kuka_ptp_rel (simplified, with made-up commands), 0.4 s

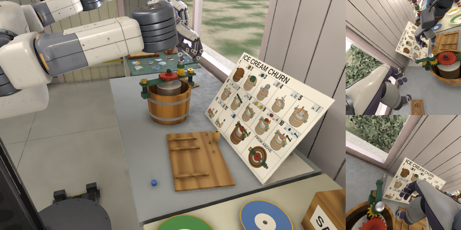R joints 100 13 -92 79 62 -95 94, 646 -39 1045, 0 -1 -100, 87 -50 1, 34, tips 15 22 125, 24 71 126, 6 72 125, -10 40 66, -21 39 59. L joints 103 26 -91 43 120 -75 -44, 719 182 1112, 0 -1 -100, -49 87 0, 34, tips 15 -22 124, 24 -71 125, 6 -71 126, -10 -40 66, -22 -39 59. Torso joints 669. Base. Camera 168 -797 1341, 40 74 -53, 88 -48 0

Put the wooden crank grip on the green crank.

R: PTP_REL {A1 -4.41, A2 14.54, A3 -2.25, A4 9.72, A5 -4.98, A6 6.90, A7 -2.69}
R: GRIP(33.9)
L: PTP_REL {A1 0.04, A2 0.19, A3 0.00, A4 0.30, A5 -0.01, A6 0.06, A7 0.10}
L: GRIP(34.3)
